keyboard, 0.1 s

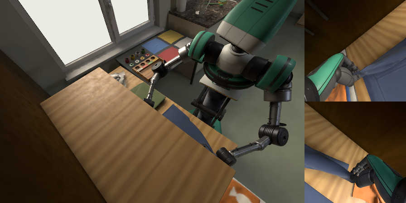R -122 840 358, 1 100 -1, -68 0 -73, 0, tips 17 36 124, 22 50 126, 5 46 125, -13 47 121, -28 49 109. L 199 833 84, -1 100 1, 68 0 73, 0, tips 15 -33 124, 22 -50 125, 4 -47 125, -12 -47 122, -28 -49 110. Base. Camera 949, -5 81 58, 100 6 0

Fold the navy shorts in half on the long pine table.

B -3 0 0.0
